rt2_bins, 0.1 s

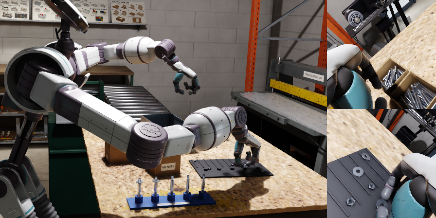R 846 -51 17, -3 -1 -100, 86 51 -3, 7, tips 24 37 133, 27 74 136, 9 55 82. L 617 423 221, 0 0 -100, -100 0 0, 8, tips 24 -38 133, 26 -79 136, 9 -54 93. Base. Camera 481 -1726 615, 1 98 -21, 100 0 4

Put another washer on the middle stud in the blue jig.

0 128 128 134 128 128 128 255 128 128 128 128 128 128 128 128 128 128 128 128 128 128 128 239 128 128 128 128 128 128 128 128 128 128 128 128
